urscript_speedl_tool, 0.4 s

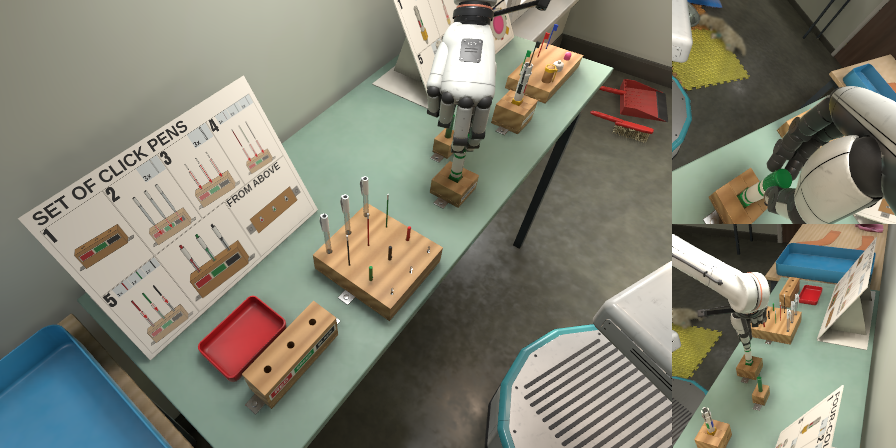R 213 585 672, 0 100 0, -21 0 -98, 16, tips 21 48 176, 33 84 178, 9 85 178, -14 61 79, -31 60 72. Camera 733, -4 78 63, 100 5 0

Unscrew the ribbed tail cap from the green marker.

speedl(in_tool([0.002, -0.001, -0.002, 0.00, 0.00, 0.77]), a=5)
rq_move(212)
set_thumb([0.000, -0.015, 0.002])
set_index([0.001, 0.014, 0.001])
set_middle([0.000, 0.014, 0.002])
set_ring([0.000, 0.000, 0.000])
set_little([0.000, 0.000, 0.000])
